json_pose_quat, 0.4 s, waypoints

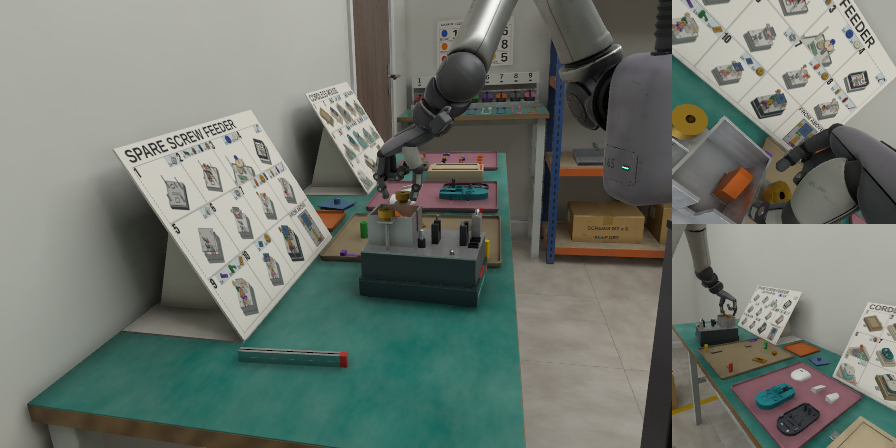R 459 -49 142, 0 0 -100, 83 -55 0, 21, tips 13 16 105, 13 63 105, 5 37 62, -8 34 55. Base. Camera 614 802 369, -6 -95 -30, -99 8 -6
{"arm": {"position": [0.459, -0.049, 0.142], "rotation": [0.003, -0.881, -0.472, 0.000], "gripper": 0.021, "thumb": [0.013, 0.016, 0.105], "index": [0.013, 0.063, 0.105], "middle": [0.005, 0.037, 0.062], "ring": [-0.008, 0.034, 0.055]}, "base": [0.000, 0.000, 0.000]}

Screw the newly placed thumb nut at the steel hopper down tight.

{"arm": {"position": [0.458, -0.049, 0.153], "rotation": [0.003, -0.826, -0.564, 0.000], "middle": [0.005, 0.036, 0.062]}}
